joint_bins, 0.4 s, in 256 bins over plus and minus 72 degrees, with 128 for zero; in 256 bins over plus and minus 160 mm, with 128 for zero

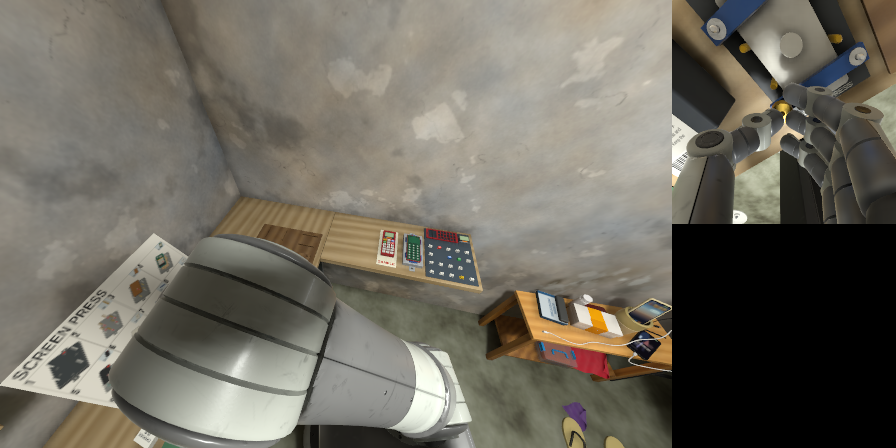R joints -92 27 -26 126 10 36 97, 217 389 81, 2 -3 -100, 57 -82 3, 1, tips 0 -13 175, 30 8 177, 0 12 179, -30 7 177. Torso joints 764. Base. Camera 19 153 832, 67 -3 -74, -5 -100 0

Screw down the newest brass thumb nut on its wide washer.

125 129 124 128 131 130 143 16 128 120 131 128 135 129 128 136 129 128 135 129 128 128 128 128
